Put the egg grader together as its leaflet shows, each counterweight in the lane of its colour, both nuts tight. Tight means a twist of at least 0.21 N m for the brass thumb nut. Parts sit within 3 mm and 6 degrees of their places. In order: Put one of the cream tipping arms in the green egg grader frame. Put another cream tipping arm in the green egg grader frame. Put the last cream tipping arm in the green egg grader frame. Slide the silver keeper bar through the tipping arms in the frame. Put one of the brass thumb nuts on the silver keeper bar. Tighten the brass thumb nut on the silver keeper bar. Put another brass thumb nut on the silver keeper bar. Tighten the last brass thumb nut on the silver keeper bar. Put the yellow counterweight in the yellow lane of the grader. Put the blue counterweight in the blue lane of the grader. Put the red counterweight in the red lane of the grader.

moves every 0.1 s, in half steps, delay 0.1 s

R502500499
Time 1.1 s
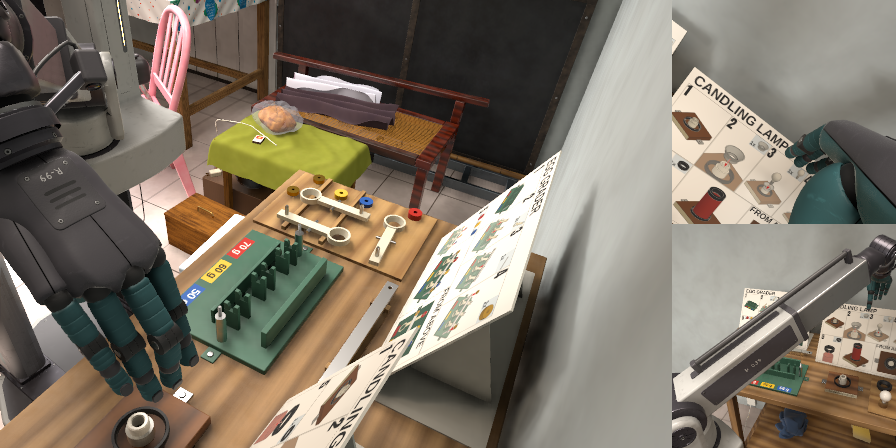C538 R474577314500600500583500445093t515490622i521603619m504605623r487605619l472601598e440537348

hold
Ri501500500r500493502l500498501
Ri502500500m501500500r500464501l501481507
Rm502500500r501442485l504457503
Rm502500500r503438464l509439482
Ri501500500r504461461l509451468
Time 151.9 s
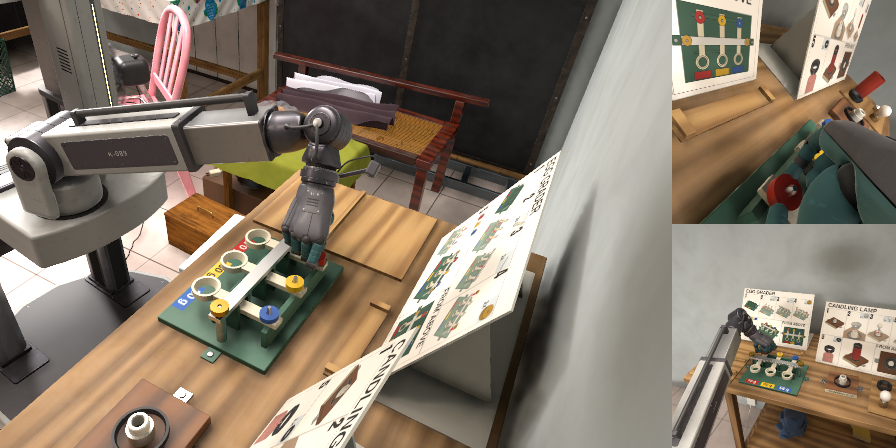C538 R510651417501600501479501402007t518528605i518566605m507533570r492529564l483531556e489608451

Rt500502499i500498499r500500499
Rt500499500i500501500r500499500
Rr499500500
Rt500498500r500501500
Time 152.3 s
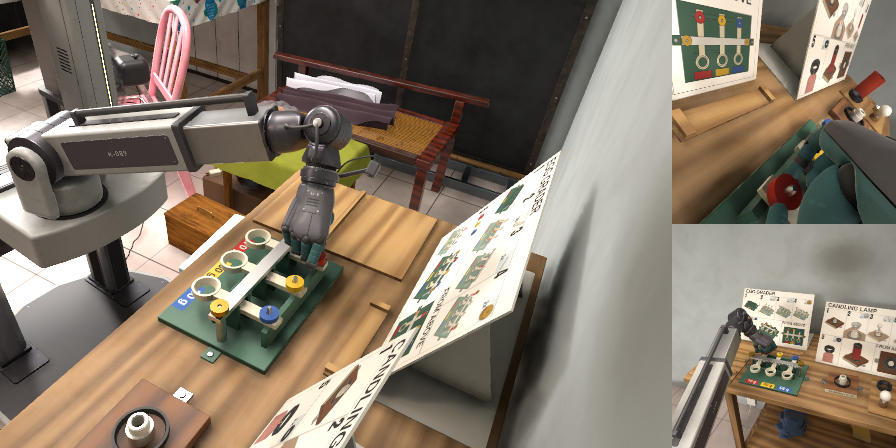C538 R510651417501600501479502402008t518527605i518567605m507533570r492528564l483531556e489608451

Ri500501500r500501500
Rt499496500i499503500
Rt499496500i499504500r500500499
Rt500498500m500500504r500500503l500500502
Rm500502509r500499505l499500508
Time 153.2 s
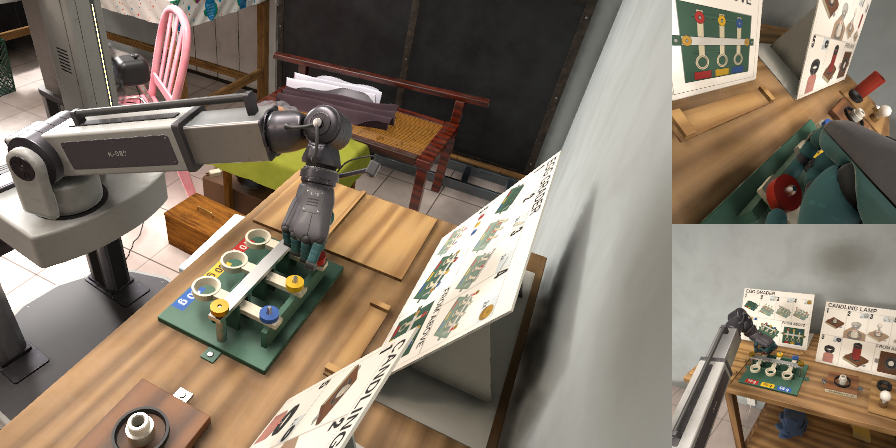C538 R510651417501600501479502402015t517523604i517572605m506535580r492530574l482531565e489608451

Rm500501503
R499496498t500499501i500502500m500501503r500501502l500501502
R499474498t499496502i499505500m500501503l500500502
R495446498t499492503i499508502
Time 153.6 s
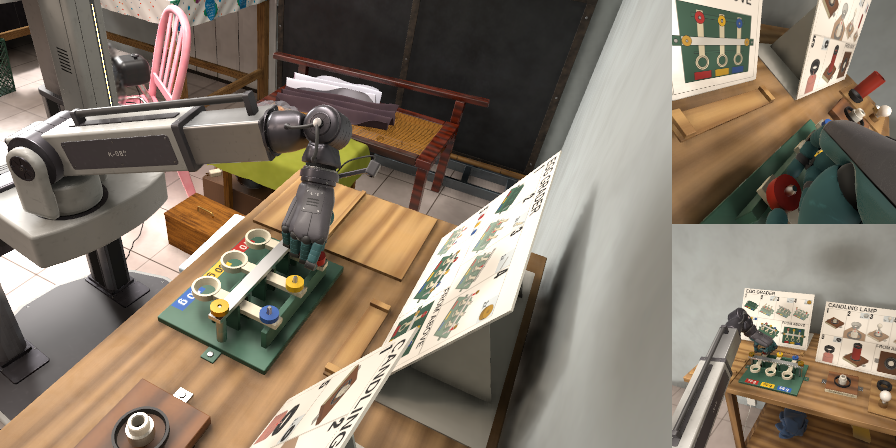C538 R510650417501600501479502402017t517523604i517573605m506536585r492531578l482532569e489606451

R477426496t498489507i498509507m500500501l500500501
R455418496t499488511i499511512
R431422495t499490512i500508513
R414428493t500494509
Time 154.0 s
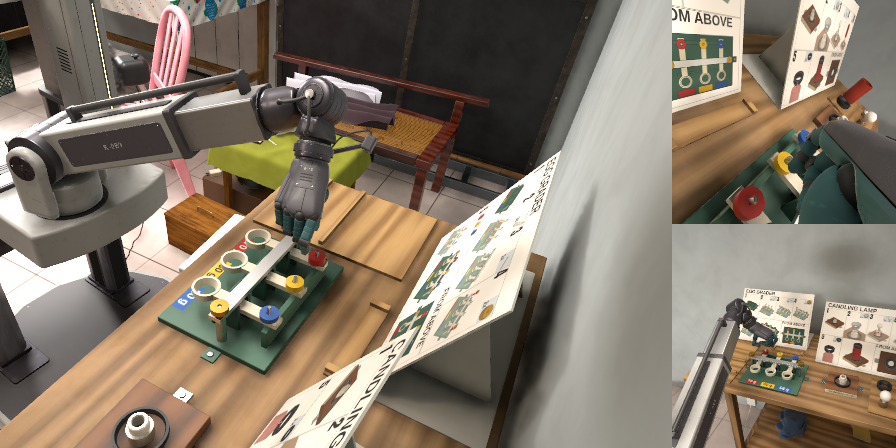C538 R504635417502600501479502402036t516510614i515585615m506536587r492531578l482532570e481593451

R406436491t500498504i500501504
R411440492t500499502i500502501
R429454493
R453470495
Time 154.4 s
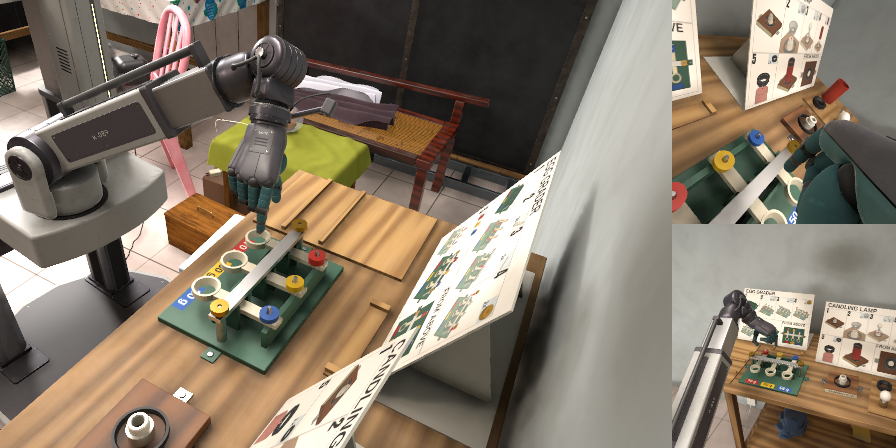C538 R486622415502600501480502402041t515506621i515589621m506536587r492531578l482532570e465583450

R477486496t500499500
hold
hold
hold
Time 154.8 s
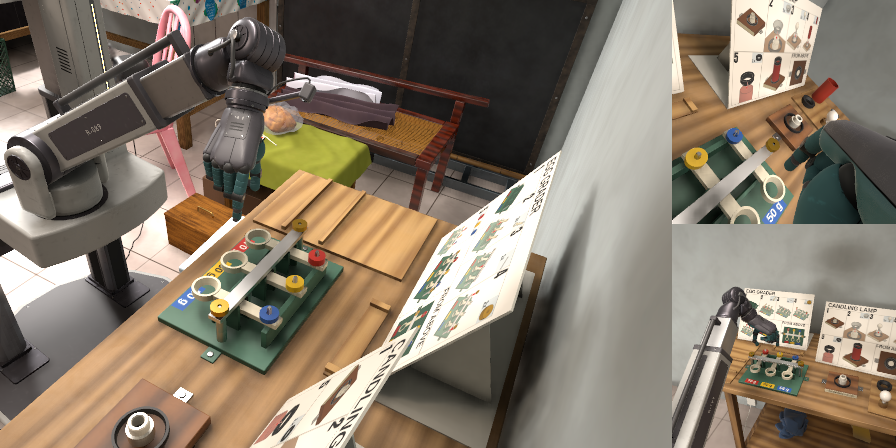C538 R481619415501600501479502402043t515505621i515590621m506536587r492531578l482532570e463582450

hold
hold
hold
hold
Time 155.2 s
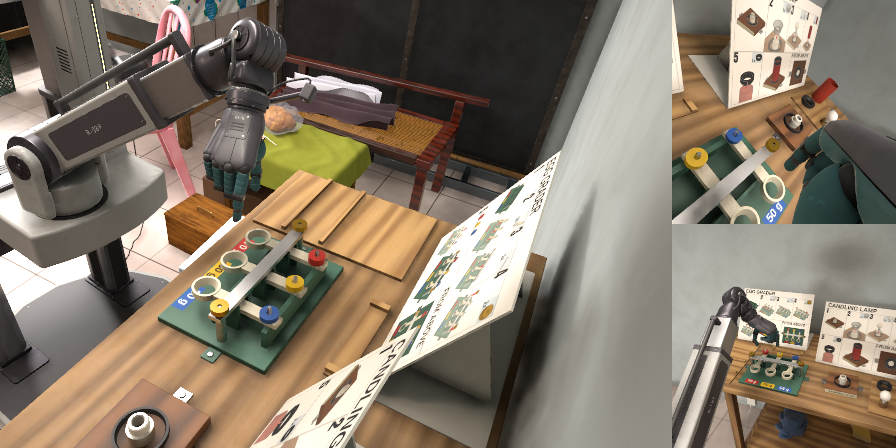C538 R481619415501600501479502402043t515505621i515590621m506536587r492531578l482532570e463582450

hold
hold
hold
hold
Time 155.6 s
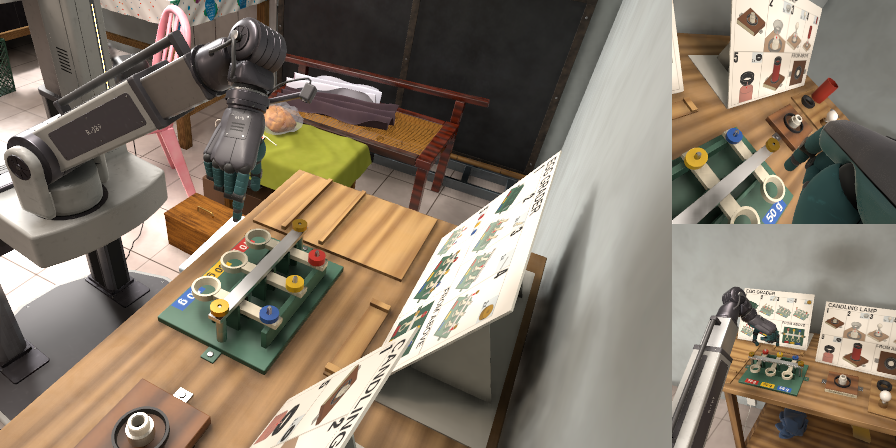C538 R481619415501600501479502402043t515505621i515590621m506536587r492531578l482532570e463582450

done
